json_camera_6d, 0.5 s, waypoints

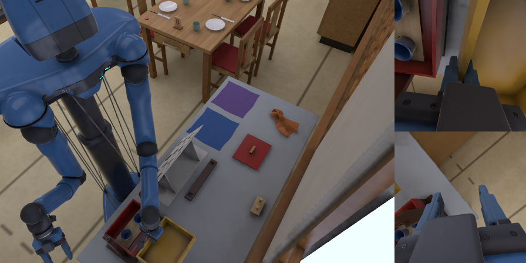R -520 488 1078, 26 90 36, -90 37 -25, 61. L -204 483 1284, -8 67 73, 84 45 -31, 12. Base. Camera 1531, 0 -58 -82
{"right": {"position": [-0.520, 0.488, 1.078], "rotation": [0.358, 0.254, -0.899, -0.895, 0.366, -0.253], "gripper": 0.061}, "left": {"position": [-0.204, 0.483, 1.284], "rotation": [0.540, -0.589, 0.602, 0.838, 0.448, -0.314], "gripper": 0.012}, "base": [0.000, 0.000, 0.000]}

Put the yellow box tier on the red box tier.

{"right": {"position": [-0.520, 0.488, 1.078], "rotation": [0.358, 0.254, -0.899, -0.895, 0.366, -0.253], "gripper": 0.061}, "left": {"position": [-0.204, 0.483, 1.284], "rotation": [0.541, -0.588, 0.601, 0.838, 0.444, -0.319], "gripper": 0.000}, "base": [-0.045, -0.009, 0.000]}
